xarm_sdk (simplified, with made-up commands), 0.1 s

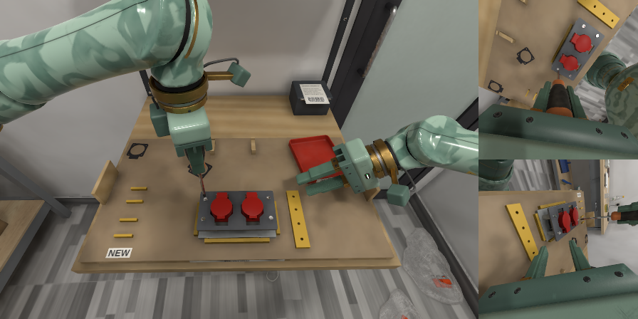R 401 -142 122, -1 82 -57, -1 57 82, 42. L 395 74 212, 0 1 -100, -96 -29 -1, 29. Base. Head 0 50. Camera 151 0 501, 64 0 -77, 0 -100 0
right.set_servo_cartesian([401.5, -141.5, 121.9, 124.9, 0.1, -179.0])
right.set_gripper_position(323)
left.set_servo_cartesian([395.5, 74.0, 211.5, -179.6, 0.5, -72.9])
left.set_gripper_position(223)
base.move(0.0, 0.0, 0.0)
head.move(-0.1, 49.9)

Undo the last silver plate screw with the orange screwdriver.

right.set_servo_cartesian([401.2, -141.6, 121.7, 124.9, 0.1, -179.0])
left.set_servo_cartesian([394.9, 74.0, 211.8, -179.8, 0.6, -74.0])
left.set_gripper_position(0)
base.move(0.0, 0.1, 0.0)
